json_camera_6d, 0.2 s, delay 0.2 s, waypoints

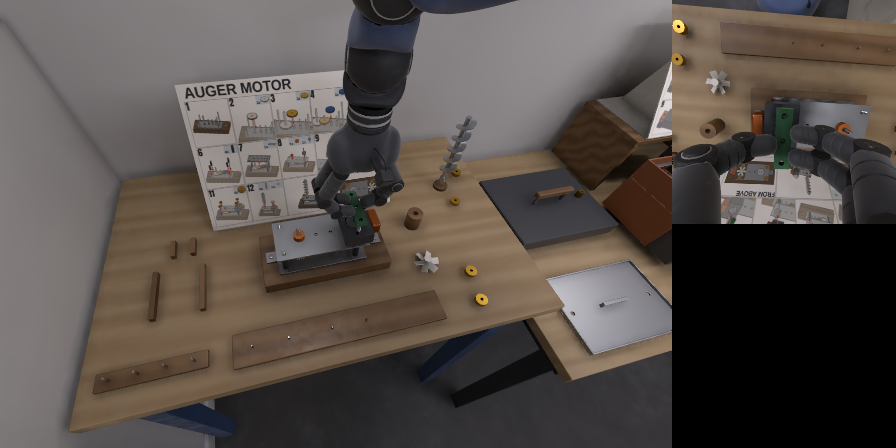R 34 -31 572, -5 61 79, -97 16 -19, 13, tips 0 -19 158, 15 16 159, -15 16 160. Base. Camera 588, 4 -60 -80
{"arm": {"position": [0.034, -0.031, 0.572], "rotation": [0.241, 0.775, -0.585, -0.969, 0.159, -0.189], "gripper": 0.013, "thumb": [0.000, -0.019, 0.158], "index": [0.015, 0.016, 0.159], "middle": [-0.015, 0.016, 0.160]}, "base": [0.000, 0.000, 0.000]}

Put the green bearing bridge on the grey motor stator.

{"arm": {"position": [0.034, -0.027, 0.577], "rotation": [0.233, 0.780, -0.580, -0.970, 0.148, -0.191], "gripper": 0.009, "thumb": [0.000, -0.017, 0.157], "index": [0.015, 0.015, 0.159], "middle": [-0.015, 0.014, 0.160]}, "base": [0.000, 0.000, -0.001]}
